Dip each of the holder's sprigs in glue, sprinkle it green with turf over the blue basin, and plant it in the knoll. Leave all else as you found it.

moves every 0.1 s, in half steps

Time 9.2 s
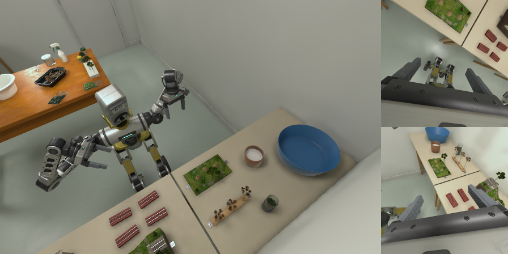C552 R387692355583555501522468408110e299719340 L464694426503596472435480426110e460685498

hold
R500496500 L500496500
R500488500e500488500 L500488500e500488500
R500478500e500476500 L500478500e501476502
R500468500e497466500 L500468500e501466502
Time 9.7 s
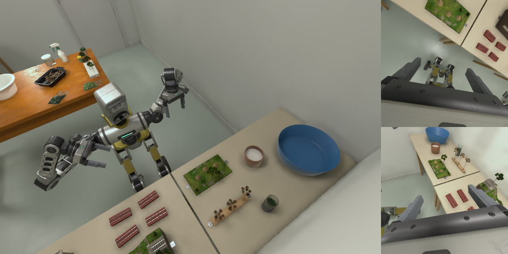C552 R387689355583555501522468408110e300716340 L464691426503596472435480426110e460683498

R500458500e500460500 L500458500e500460500
R500450500e504452499 L500450500e498454497
R500448500e506450501 L500448500e495452496
R500454500e503456500 L500454500e498456497
R500462500e500462500 L500462500e501462502
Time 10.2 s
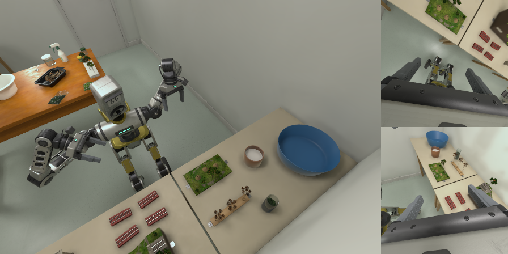C552 R387676355583555501522468408110e300704340 L464678426503596472435480426110e460671498

R500462500e497462500 L500462500e501462502
R500458500e498460501 L500460500e500460500
R500460500e500460500 L500460500e500460500
R500462500e500460500 L500460500e500460500
R500460500e500460500 L500460500e500460500
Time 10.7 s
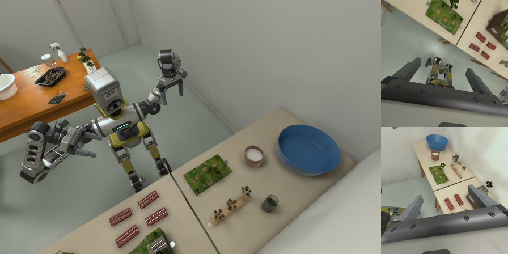C552 R387664355583555501522468408110e300693340 L464666426503596472435480426110e460660498

R500460500e500460500 L500462500e500460500
R500462500e500462500 L500462500e500460500
R500462500e500462500 L500462500e500462500
R500462500e500462500 L500462500e500462500
R500462500e500462500 L500462500e500462500
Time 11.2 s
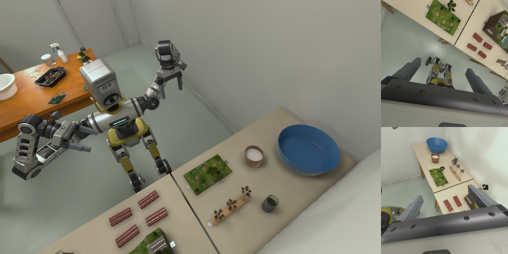C552 R387654355583555501522468408110e300682340 L464657426503596472435480426110e460649498

R500462500e500462500 L500460500e500460500
R500462500e498460501 L500460500e501460502
R500464500e497462500 L500464500e502462503
R500472500e494468499 L500472500e506466505
R500482500e496478501 L500484500e505478504
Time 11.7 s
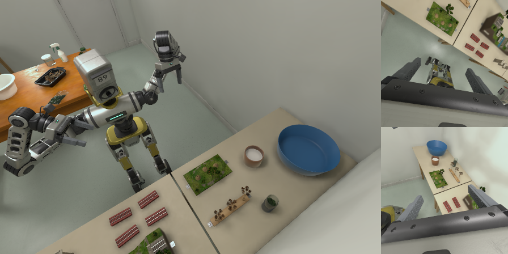C552 R387644355583555501522468408110e300672340 L464646426503596472435480426110e460639498

L500494500
hold
hold
hold
hold
B500500504
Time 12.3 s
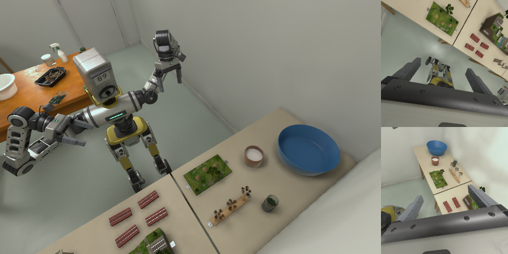C552 R387644355583555501522468408110e299671340 L464646426503596472435480426110e460638499

B500500512
B500500520
B500500527
B500500534
B500500541
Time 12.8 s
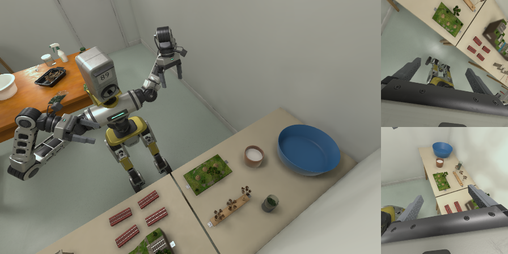C552 R395644358583555509531468411110e308671335 L465646435506596472443480420110e456638506

R501500502 L501500502 B500500548
B500500554
L500500503 B499500560
B499500565
R501498502 B500500569
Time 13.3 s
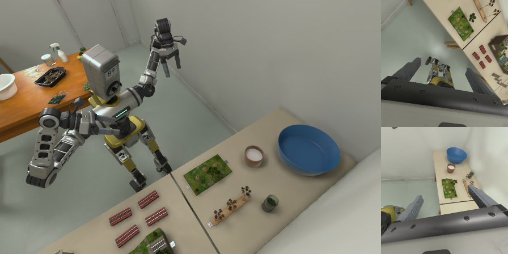C552 R414644367579555527550468420110e333671326 L465646459512596474462480410110e441638524

B500500573
B500500576
B500500579
B500500581
B499500583
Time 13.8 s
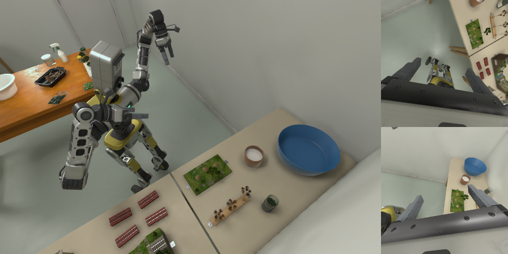C552 R436644385567555549572468438110e370671322 L457646487519596479490480402110e415638543

B499500583
B500500583
B500500582
B500500580
B499500577
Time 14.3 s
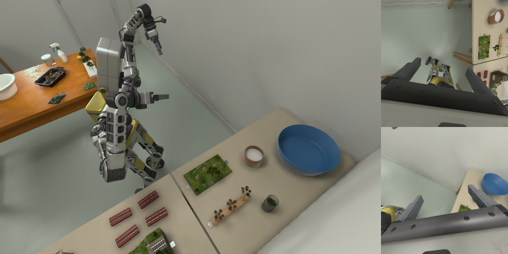C552 R451644410549555567587468463110e408671329 L440646514525596485521480404110e383638554

B499500574
B500500571
B500500567
B500500562
R499500498 B500500556
